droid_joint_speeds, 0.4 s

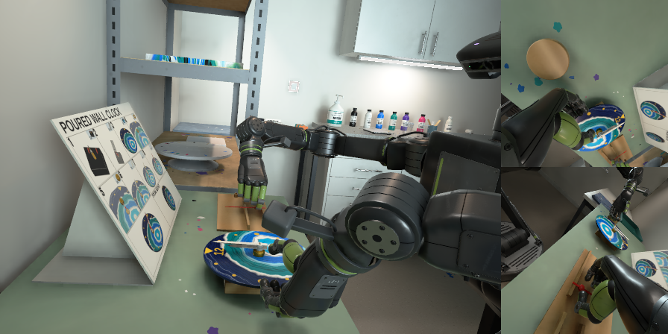R joints 80 57 -73 87 118 -82 -64, 471 -248 859, -1 0 -100, -6 100 0, 11, tips 18 29 106, 17 66 107, 7 44 74, -10 40 66, -22 39 60. L joints 113 63 -113 107 -61 50 -48, 496 168 926, 24 -94 -25, -10 -28 95, 35, tips 15 -23 124, 21 -72 125, 4 -74 126, -12 -76 122, -27 -80 110. Torso joints 282. Base. Camera 589 604 1181, -11 -97 -24, -99 9 9

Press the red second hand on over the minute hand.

[-0.02, 0.00, 0.00, 0.00, -0.01, 0.02, -0.01, 0.88, 0.000, 0.000, 0.000, 0.000, 0.000, 0.000, 0.000, 0.000, 0.000, 0.000, 0.000, 0.000, 0.000, 0.000, 0.000, 0.00, 0.00, 0.00, 0.00, 0.00, 0.00, 0.00, 0.64, 0.000, 0.000, 0.000, 0.000, 0.000, 0.000, 0.000, 0.000, 0.000, 0.000, 0.000, 0.000, 0.000, 0.000, 0.000, 0.000, 0.000, 0.000, 0.000]
